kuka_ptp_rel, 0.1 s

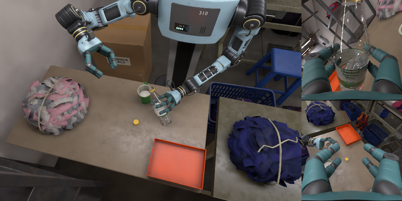R joints 1 60 32 122 -74 82 -125, 436 -290 376, 50 67 -54, 84 -52 13, 50, tips 19 -33 131, 19 33 131, -19 33 131, -19 -33 131. L joints -10 9 -40 105 17 -1 28, 440 -85 123, 75 -66 0, -47 -53 -71, 47, tips 19 32 130, 19 -32 131, -19 -32 131, -19 32 131. Torso joints 692. Camera 786 -20 914, -43 -12 -90, -23 97 -2

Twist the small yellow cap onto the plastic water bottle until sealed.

R: PTP_REL {A1 -1.06, A2 1.73, A3 -3.72, A4 2.08, A5 -4.88, A6 -2.22, A7 2.69}
R: GRIP(49.4)
L: PTP_REL {A1 -0.06, A2 -0.21, A3 0.82, A4 0.37, A5 1.97, A6 -0.49, A7 1.93}
L: GRIP(32.9)
